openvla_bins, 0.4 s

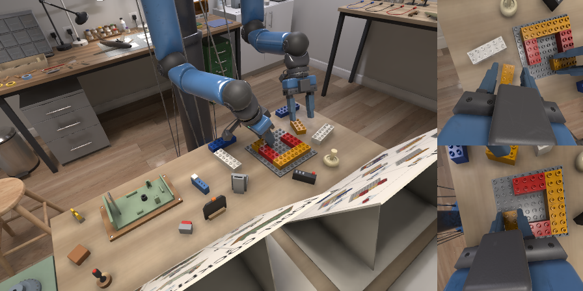R 153 -25 763, 48 45 75, 56 50 -66, 30. L 274 -98 786, 15 97 20, -98 17 -7, 50. Base. Camera 530, -8 -75 -66

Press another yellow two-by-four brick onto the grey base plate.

129 136 135 127 127 129 55 128 128 128 128 128 128 137 128 128 128
